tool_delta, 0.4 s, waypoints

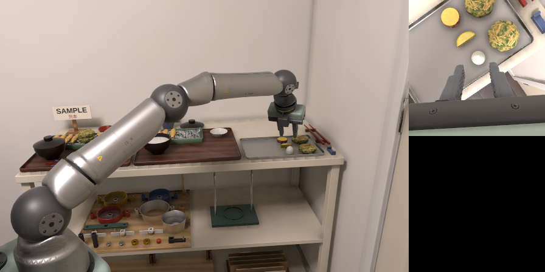R 274 422 1065, 21 89 41, 89 0 -46, 36. Base. Camera 1333, -1 37 93, 100 4 0

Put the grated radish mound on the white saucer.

R497502569 B500500500
